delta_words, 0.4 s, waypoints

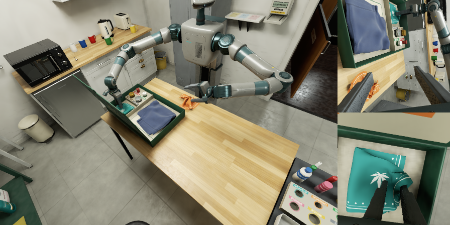R -533 942 974, -4 100 -4, -75 0 66, 28. L 63 702 791, -65 50 57, -37 -87 33, 90. Base. Camera 978, -8 74 67, 99 11 0

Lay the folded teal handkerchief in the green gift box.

R left 3 up 13 away 2 tipaway 0 L near 1 B500499500
